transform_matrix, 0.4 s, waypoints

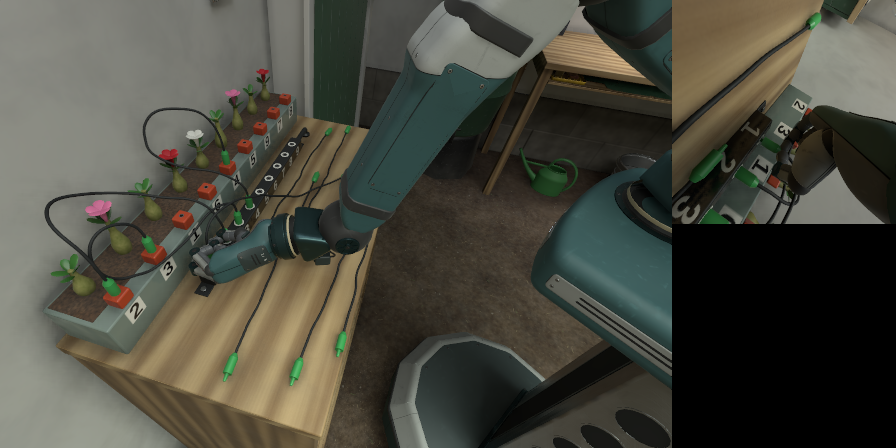R 494 504 916, 93 22 -29, -25 97 -7, 0, tips 17 39 106, 19 51 108, 7 45 63. Base. Camera 112 580 1335, 50 -47 -72, -64 -77 6
matrix: -0.263 -0.251 0.932 0.494 -0.134 0.966 0.222 0.504 -0.955 -0.066 -0.288 0.916; gripper: 0.000; thumb: 0.017 0.039 0.106; index: 0.019 0.051 0.108; middle: 0.007 0.045 0.063
base: 0.000 0.000 0.000

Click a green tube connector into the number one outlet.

matrix: -0.268 -0.253 0.930 0.493 -0.145 0.965 0.220 0.502 -0.952 -0.076 -0.295 0.897; thumb: 0.022 0.061 0.091; index: 0.024 0.031 0.092
